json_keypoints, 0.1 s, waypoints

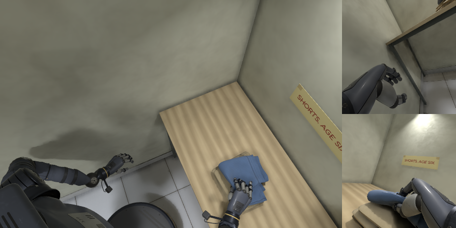R 556 -273 880, 72 37 -58, 67 -16 73, 3, tips 16 33 125, 22 50 126, 6 51 125, -13 48 122, -28 88 110. L 340 243 662, 41 -19 -89, -91 0 -41, 36, tips 15 -21 124, 21 -72 126, 4 -72 125, -13 -73 122, -28 -75 109. Base. Camera 287 -238 1916, 32 34 -89, 60 -79 -9
{"right": {"points": [469.0, -317.8, 950.3, 548.1, -271.7, 871.9, 563.3, -275.3, 888.4], "thumb": [16.4, 32.7, 124.9], "index": [21.8, 50.2, 125.7], "middle": [5.9, 50.6, 125.4], "ring": [-12.8, 48.3, 122.0], "little": [-28.2, 88.1, 109.6]}, "left": {"points": [291.3, 266.1, 769.6, 314.5, 243.0, 650.8, 365.3, 242.7, 673.9], "thumb": [15.0, -21.4, 124.4], "index": [21.4, -71.9, 125.5], "middle": [4.1, -72.4, 124.9], "ring": [-12.8, -72.7, 121.7], "little": [-27.7, -74.8, 108.9]}, "base": [0.0, 0.0, 0.000]}

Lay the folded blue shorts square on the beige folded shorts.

{"right": {"points": [465.9, -322.7, 944.8, 543.9, -269.3, 870.2, 557.0, -271.0, 885.2], "thumb": [19.9, 70.7, 106.5], "index": [18.3, 28.8, 115.0], "middle": [5.1, 40.4, 119.8], "ring": [-12.4, 47.1, 121.7], "little": [-27.8, 88.6, 109.7]}, "left": {"points": [290.3, 267.6, 769.9, 314.3, 243.6, 651.4, 365.4, 243.7, 675.1], "thumb": [15.2, -20.8, 124.4], "index": [21.4, -72.5, 125.3], "middle": [4.3, -73.2, 125.6], "ring": [-12.8, -72.8, 121.8], "little": [-27.7, -74.9, 108.8]}, "base": [-1.3, 0.0, 0.000]}
